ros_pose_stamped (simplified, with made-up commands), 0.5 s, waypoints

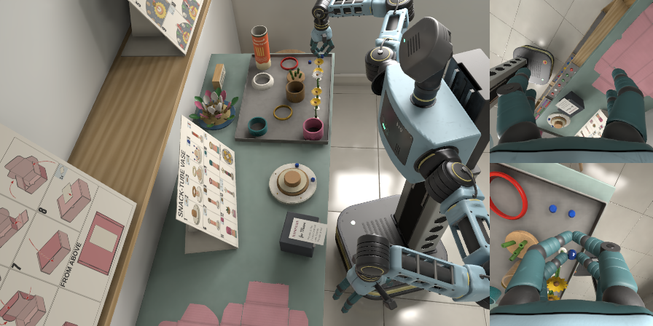R 139 -659 97, 1 0 -100, -100 3 -1, 0, tips 19 -5 131, 19 8 131, -19 15 130, -19 -13 131. L 368 429 297, 0 0 -100, 96 28 0, 112, tips 19 66 131, 19 -66 131, -19 -66 131, -19 66 131. Base. Camera 579 727 1362, 0 -58 -81, -97 19 -14
right_pose: {position: {x: 0.1389, y: -0.6587, z: 0.0969}, orientation: {x: -0.695, y: 0.719, z: -0.005, w: 0.002}}
right_gripper: {position: 0.0000}
right_thumb: {thumb_x: 0.0189, thumb_y: -0.0046, thumb_z: 0.1308}
right_index: {index_x: 0.0186, index_y: 0.0076, index_z: 0.1307}
right_middle: {middle_x: -0.0186, middle_y: 0.0148, middle_z: 0.1303}
right_ring: {ring_x: -0.0186, ring_y: -0.0134, ring_z: 0.1307}
left_pose: {position: {x: 0.3681, y: 0.4286, z: 0.2975}, orientation: {x: -0.602, y: -0.799, z: 0.000, w: 0.001}}
left_gripper: {position: 0.1117}
left_thumb: {thumb_x: 0.0186, thumb_y: 0.0661, thumb_z: 0.1310}
left_index: {index_x: 0.0186, index_y: -0.0661, index_z: 0.1310}
left_middle: {middle_x: -0.0186, middle_y: -0.0661, middle_z: 0.1310}
left_ring: {ring_x: -0.0186, ring_y: 0.0661, ring_z: 0.1310}
base: {forward: 0.0000, left: 0.0000, turn_left: 0.000}

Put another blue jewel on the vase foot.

right_pose: {position: {x: 0.1385, y: -0.6590, z: 0.1086}, orientation: {x: -0.695, y: 0.719, z: -0.001, w: 0.002}}
right_gripper: {position: 0.0007}
right_thumb: {thumb_x: 0.0189, thumb_y: -0.0006, thumb_z: 0.1294}
right_index: {index_x: 0.0186, index_y: 0.0036, index_z: 0.1287}
right_middle: {middle_x: -0.0186, middle_y: 0.0103, middle_z: 0.1288}
right_ring: {ring_x: -0.0186, ring_y: -0.0086, ring_z: 0.1292}
left_pose: {position: {x: 0.3683, y: 0.4279, z: 0.2974}, orientation: {x: -0.604, y: -0.797, z: -0.001, w: -0.001}}
base: {forward: 0.0000, left: 0.0001, turn_left: 0.000}
